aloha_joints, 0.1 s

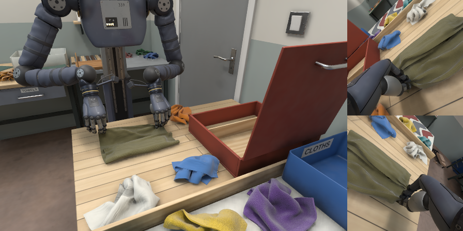R joints 3 35 -41 123 3 -78 49, 395 -154 864, -7 0 -100, 100 3 -7, 0, tips 17 40 125, 21 52 126, 8 50 126, -13 47 122, -28 49 109. L joints -2 18 -43 115 -14 -76 48, 391 80 833, -2 0 -100, -100 -1 2, 0, tips 16 -40 125, 22 -53 126, 3 -49 125, -13 -47 122, -28 -49 109. Torso joints 809. Base. Camera 1165 -195 1304, -81 37 -46, 41 91 1
[-0.029, 0.315, -0.742, 2.002, -0.244, -1.329, 0.833, 0.00, 0.016, -0.040, 0.125, 0.022, -0.053, 0.126, 0.003, -0.049, 0.125, -0.013, -0.047, 0.122, -0.028, -0.049, 0.109, 0.054, 0.607, -0.709, 2.142, 0.060, -1.355, 0.861, 0.00, 0.017, 0.040, 0.125, 0.021, 0.052, 0.126, 0.008, 0.050, 0.126, -0.013, 0.047, 0.122, -0.028, 0.049, 0.109, 0.809, 0.000, 0.000, 0.000]

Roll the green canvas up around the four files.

[0.010, 0.307, -0.718, 2.013, -0.186, -1.381, 0.796, 0.00, 0.020, -0.079, 0.105, 0.019, -0.029, 0.115, 0.005, -0.040, 0.120, -0.013, -0.048, 0.122, -0.028, -0.050, 0.109, 0.082, 0.602, -0.697, 2.123, 0.100, -1.361, 0.844, 0.00, 0.020, 0.079, 0.104, 0.019, 0.031, 0.116, 0.005, 0.038, 0.120, -0.013, 0.047, 0.122, -0.028, 0.050, 0.109, 0.809, 0.000, 0.000, 0.000]
